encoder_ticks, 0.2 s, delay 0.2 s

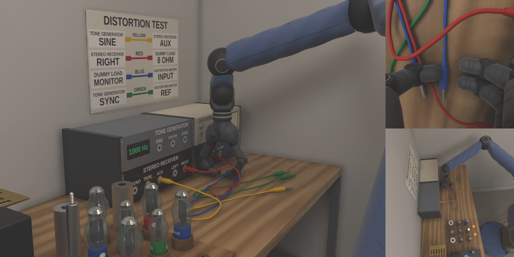R joints 106 44 -123 89 -70 12 116, 826 -399 9, -2 -1 -100, 95 30 -2, 24, tips 0 -24 159, 15 22 160, -15 22 160. Torso joints 676. Base. Camera -6 528 403, 71 -68 -19, -69 -72 0
3250,2552,653,3063,1254,2182,3368,24,0,-24,159,15,22,160,-15,22,160,676,0,0,2048

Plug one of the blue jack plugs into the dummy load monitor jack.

3243,2551,655,3057,1264,2175,3367,22,0,-23,158,15,21,160,-15,22,161,675,0,0,2048
